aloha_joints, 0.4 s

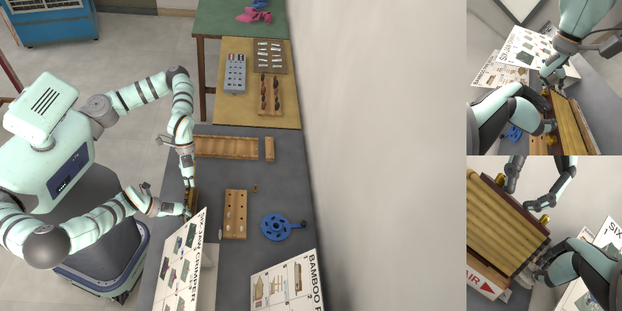R joints 129 40 -111 118 52 -68 141, 544 41 99, 31 20 -93, 90 25 36, 6, tips 15 29 104, 20 47 106, 4 47 105. L joints 101 75 -65 116 117 -74 37, 510 132 171, -3 5 -100, -64 77 6, 18, tips 13 -23 104, 18 -52 104, 3 -56 105. Torso joints 138. Base. Camera 837 -374 1063, -20 59 -78, 93 37 5
[1.768, 1.314, -1.140, 2.018, 2.036, -1.292, 0.646, 0.23, 0.013, -0.023, 0.104, 0.018, -0.052, 0.104, 0.003, -0.056, 0.105, 2.259, 0.704, -1.935, 2.052, 0.907, -1.189, 2.453, 0.07, 0.015, 0.029, 0.104, 0.020, 0.047, 0.106, 0.004, 0.047, 0.105, 0.138, 0.000, 0.000, 0.000]

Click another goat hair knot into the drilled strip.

[1.761, 1.309, -1.148, 2.017, 2.029, -1.293, 0.646, 0.29, 0.013, -0.023, 0.104, 0.018, -0.064, 0.107, 0.003, -0.056, 0.105, 2.259, 0.706, -1.936, 2.050, 0.908, -1.186, 2.449, 0.16, 0.015, 0.025, 0.105, 0.019, 0.050, 0.106, 0.004, 0.051, 0.105, 0.137, 0.000, 0.000, 0.000]
